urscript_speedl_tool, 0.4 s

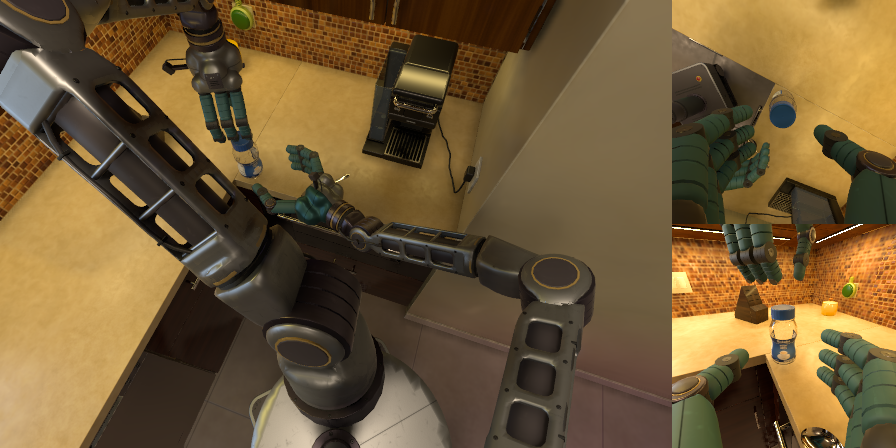R -174 893 643, -74 14 65, 66 1 75, 122, tips 0 -76 232, 37 74 235, 0 74 235, -37 74 235. L -290 755 744, 0 100 0, -15 0 99, 103, tips 0 67 232, 37 -65 234, 0 -65 234, -37 -65 234. Camera 1008, 0 88 47, 100 0 0

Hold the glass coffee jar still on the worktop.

speedl(in_tool([-0.031, 0.002, 0.143, 0.00, 0.01, -0.02]), a=5) # right
rq_move(99) # right
set_thumb([0.000, 0.000, 0.000]) # right
set_index([0.000, 0.000, 0.000]) # right
set_middle([0.000, 0.000, 0.000]) # right
set_ring([0.000, 0.000, 0.000]) # right
speedl(in_tool([-0.001, 0.002, 0.002, 0.00, 0.00, 0.00]), a=5) # left
rq_move(123) # left
set_thumb([0.000, 0.000, 0.000]) # left
set_index([0.000, 0.000, 0.000]) # left
set_middle([0.000, 0.000, 0.000]) # left
set_ring([0.000, 0.000, 0.000]) # left
